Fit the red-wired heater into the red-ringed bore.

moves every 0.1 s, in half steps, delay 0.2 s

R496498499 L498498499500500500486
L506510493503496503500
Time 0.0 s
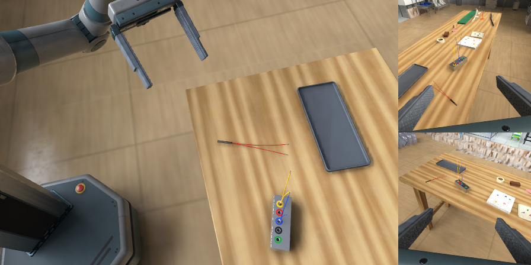C562 R437616219569557545554501416128e352645157 L476626353545552428419489442128e399659423

L522530483509490511486
L539554474516482517500
L551572467522476523486
L556582465526474526500
L556584467527472529486
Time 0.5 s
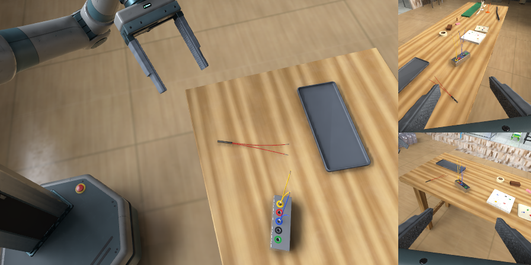C562 R437616219569557544553501416128e352645157 L480632350545559433424487437087e400657424

L553584468527470529500
L548582471527470529486
L545580474527470529500
L542578477527470529486
L537574480527470529500e592354498
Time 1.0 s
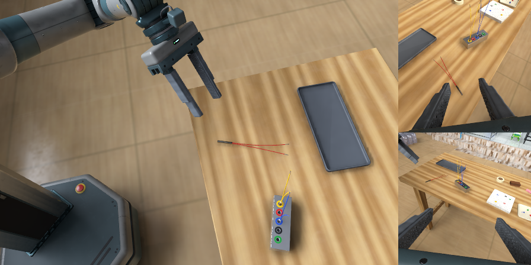C562 R437616219569557544553501416128e352645157 L492651343542580456442486420058e415638428

L532568484526472526500e590334491
L526560489524474526496
L521554494522474523500
L517548499520476523500e585278440
L515548500520476523500e586298413
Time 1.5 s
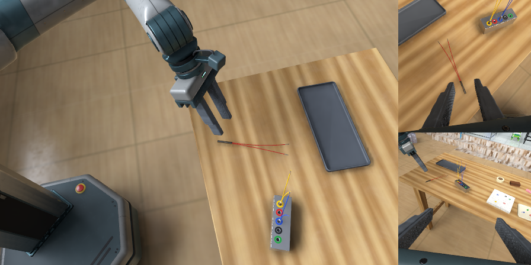C562 R437616219569557544553501415128e352645157 L499664339532592476459491409040e429614427

L513554498522474525500
L512554493522474525500
L509546492520478523500e580408380
L504532495516484515500
L501516496
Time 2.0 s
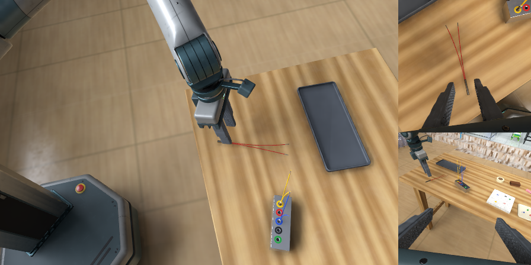C562 R437616219569557544553501415128e352645157 L502674339519598495476500403040e446576411

L498506499503496503500
hold
hold
hold
hold
